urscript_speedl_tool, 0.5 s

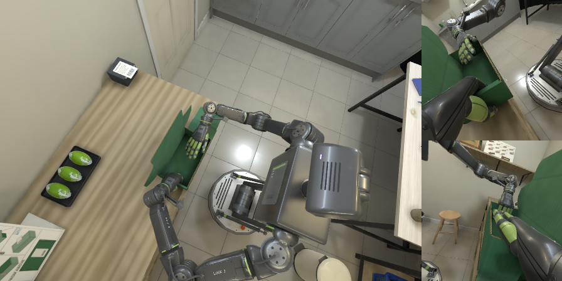R 47 1006 286, 10 83 -55, -55 -42 -72, 28, tips 51 105 74, 27 143 97, 4 153 102, -18 144 98, -40 123 85. L -79 1009 97, 8 99 -11, -42 -7 -90, 7, tips 14 -39 124, 20 -60 125, 3 -62 126, -13 -61 121, -27 -64 109. Base. Camera 1885, 8 94 32, 100 -9 0

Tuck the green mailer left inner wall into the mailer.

speedl(in_tool([0.007, 0.006, -0.013, 0.00, 0.00, 0.00]), a=5) # right
rq_move(180) # right
set_thumb([0.000, 0.000, 0.000]) # right
set_index([0.000, 0.000, 0.000]) # right
set_middle([0.000, 0.000, 0.000]) # right
set_ring([0.000, 0.000, 0.000]) # right
set_little([0.000, 0.000, 0.000]) # right
speedl(in_tool([-0.011, -0.006, -0.010, 0.00, -0.03, -0.12]), a=5) # left
rq_move(81) # left
set_thumb([0.001, 0.085, 0.002]) # left
set_index([-0.001, -0.068, 0.005]) # left
set_middle([0.000, -0.055, 0.001]) # left
set_ring([-0.002, -0.060, 0.002]) # left
set_little([-0.003, -0.057, -0.002]) # left
set_base([0.000, 0.000, 0.002])
